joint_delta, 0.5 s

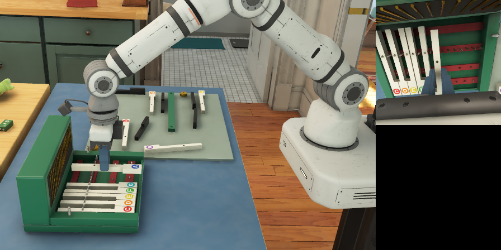R joints -10 46 79 0 55 16, 691 110 965, 0 0 -100, -10 -99 0, 11. Torso joints 551. Camera 647 1046 1571, -15 -87 -47, -99 14 5

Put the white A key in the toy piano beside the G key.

R501519482500495499489
